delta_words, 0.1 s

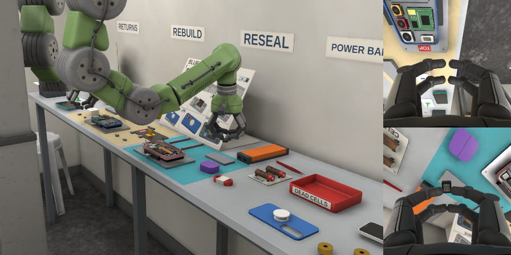R 110 402 1249, 4 99 14, -97 0 25, 11, tips 18 -14 131, 18 13 131, -18 7 128, -18 -8 129. L -461 424 1732, -14 97 20, -83 0 -56, 4, tips 18 10 130, 18 -10 131, -18 -10 131, -18 10 131. Base. Camera 485, 0 28 96, 100 0 0

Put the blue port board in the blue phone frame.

R away 1 tipaway 0 close 11t500505497i500493497m500500500r500501500 L down 1 away 1 open 1i500500500m500501500r500500500 B488555500
